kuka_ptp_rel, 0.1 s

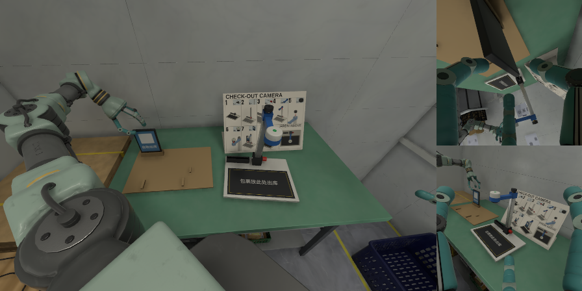R joints 45 36 -12 86 -79 91 -152, 536 -174 347, 8 99 9, 94 -4 -35, 142, tips 0 -82 147, 71 41 147, -71 41 147. L joints 88 94 -87 46 -90 112 -39, 311 712 191, 43 -42 -80, 70 71 0, 61, tips 0 39 146, 33 -19 146, -34 -20 146. Torso joints 355. Base. Head 41 41. Camera 88 57 597, 57 49 -66, 65 -76 0

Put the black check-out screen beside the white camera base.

L: PTP_REL {A1 -0.32, A2 0.08, A3 -0.81, A4 0.13, A5 1.28, A6 -0.95, A7 0.05}
L: GRIP(61.0)
